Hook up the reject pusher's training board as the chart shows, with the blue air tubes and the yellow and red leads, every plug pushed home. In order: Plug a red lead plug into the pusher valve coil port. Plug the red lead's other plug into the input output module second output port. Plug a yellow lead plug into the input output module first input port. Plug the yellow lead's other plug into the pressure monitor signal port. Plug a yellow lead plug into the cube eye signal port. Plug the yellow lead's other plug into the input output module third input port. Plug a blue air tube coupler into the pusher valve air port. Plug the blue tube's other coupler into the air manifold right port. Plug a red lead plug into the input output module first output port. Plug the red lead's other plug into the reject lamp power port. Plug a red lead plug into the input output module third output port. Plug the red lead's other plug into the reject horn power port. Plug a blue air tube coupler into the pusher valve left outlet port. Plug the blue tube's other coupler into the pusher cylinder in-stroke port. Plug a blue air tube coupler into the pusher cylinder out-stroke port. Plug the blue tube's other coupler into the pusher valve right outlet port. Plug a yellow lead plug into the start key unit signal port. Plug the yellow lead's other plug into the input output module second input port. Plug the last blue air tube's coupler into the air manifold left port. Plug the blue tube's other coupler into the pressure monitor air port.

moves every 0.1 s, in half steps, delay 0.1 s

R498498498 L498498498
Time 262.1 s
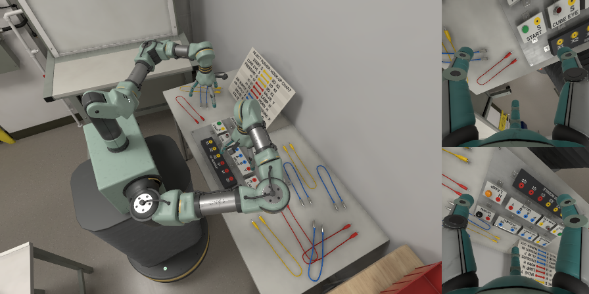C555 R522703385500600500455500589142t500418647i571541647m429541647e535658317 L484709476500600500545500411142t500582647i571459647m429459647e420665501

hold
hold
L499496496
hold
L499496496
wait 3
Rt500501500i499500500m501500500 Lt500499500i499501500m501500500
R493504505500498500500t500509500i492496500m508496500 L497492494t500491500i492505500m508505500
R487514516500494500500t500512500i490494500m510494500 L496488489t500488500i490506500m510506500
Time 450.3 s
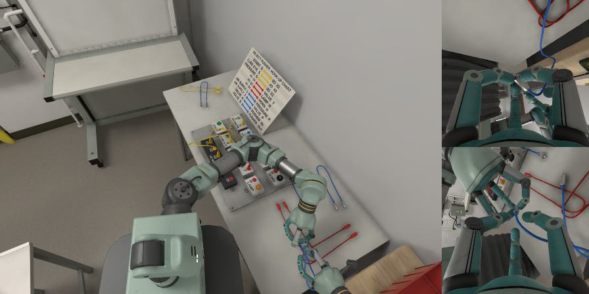C555 R573722291473553580515585449029t500477647i519511646m481511646e557696181 L567733303480579442598520494010t500517632i509495630m490494631e530697387

hold
R498498498
L498498498
hold
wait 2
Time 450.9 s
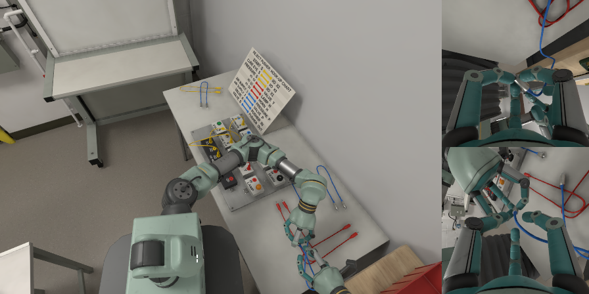C555 R573723291473553580515585449029t500477647i519511646m481511646e557697181 L567733303480579442598520494010t500517632i509495630m490494631e530697387

hold
R498496498
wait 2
R494500503496498499500
R494502511491498497500
R490508524487496496500
R489514532485496496500
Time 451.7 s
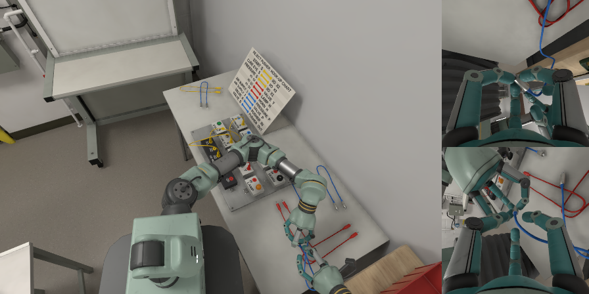C555 R573723292473555579516583447029t500477647i519511646m481511646e557696182 L567733303480579442598520494010t500517632i509495630m490494631e530697387

R488518535487498498500
R487520533
R488516524 Lt500490493
R491512516
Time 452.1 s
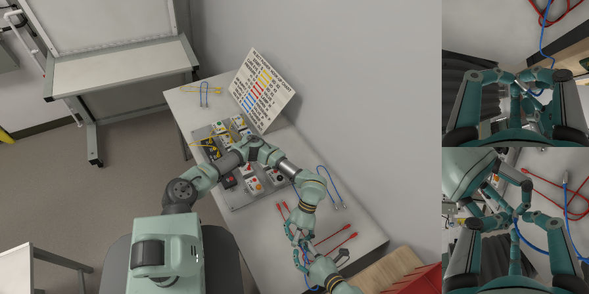C555 R571726297472561575517579442029t500477647i519511646m481511646e560694188 L567733303480579442598520494010t500517632i509495630m490494631e530697387

R493506507
hold
hold
Rt500504500i497498500m503498500
Rt500511500i491495500m509495500
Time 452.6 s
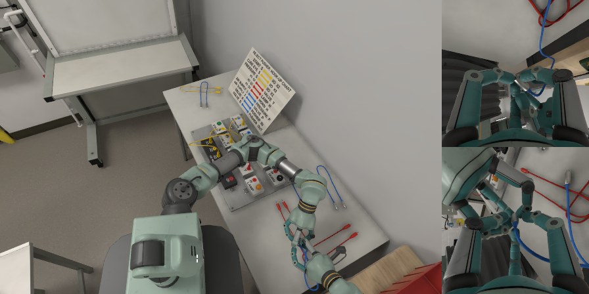C555 R570728299472561574517579442029t500477647i519511646m481511646e560695190 L567733303480579442598520494010t500517632i509495630m490494631e530697387

Rt500507497i492495496m508495496
Rt500502500i498499500m502499500
Rt500503499i497499499m502499499
Rt500512495i487493493m512493494
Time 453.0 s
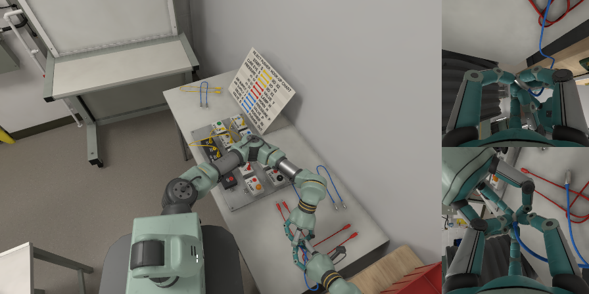C555 R570728299472561574517579442013t500485645i513507645m488507645e560695190 L567733303480579442598520494010t500517632i509495630m490494631e530697387

Rt500513494i484491491m515491492
Rt500513493i484491490m515492491
Rt500515492i482489488m517490489
Rt500517490i479487485m520489486
Rt500517490
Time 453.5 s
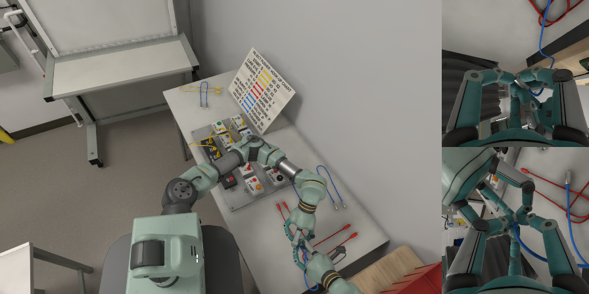C555 R570728299472561574517579442008t500488645i511506645m490506644e560695190 L567733303480579442598520494010t500517632i509495630m490494631e530697387

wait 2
Lt500495496i501503500m501504498
Lt500500501i499500500m501500500
Rt500518490i478487484m520488485 Lt500501500i501499500m499499500
Rt500518489i477486483m521487484 Lt500502500i503499500m497499500
Lt500503499i504498500m496499500
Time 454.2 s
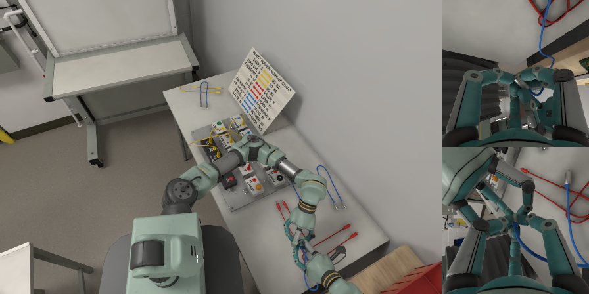C555 R570728299472561574517579442008t500488645i511506645m490506644e560695190 L567733303480579442598520494012t500519633i509494630m490493631e530697387

Lt500506500i509496501m492496500
Lt500504500i508496502m493496501
Lt500501500
Li503498501
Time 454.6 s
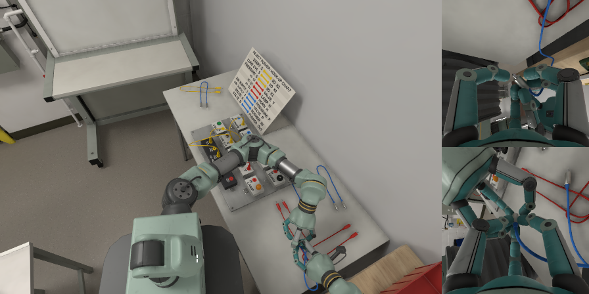C555 R570728299472561574517579442008t500488645i510506645m490505644e560695190 L567733303480579442598520494027t500524632i517490632m482490632e530697387

hold
R499494494 L496502503t500499500
R502488486 L492508512
R503480471 L494508521502502498500
R499476456498500498500 L501500528507504495500
